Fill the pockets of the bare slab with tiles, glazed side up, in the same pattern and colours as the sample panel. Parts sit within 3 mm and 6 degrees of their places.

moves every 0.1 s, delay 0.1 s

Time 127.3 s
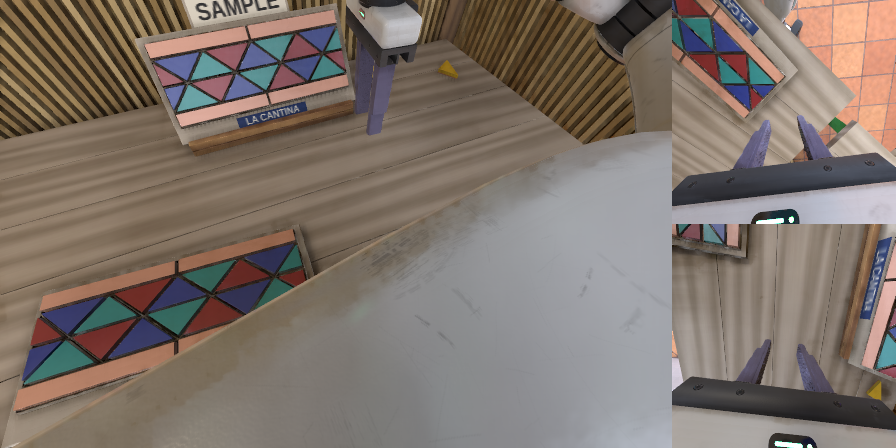C559 R509577345500600500469500595048e579529327 L378577248500600500468500405050e371525174

done
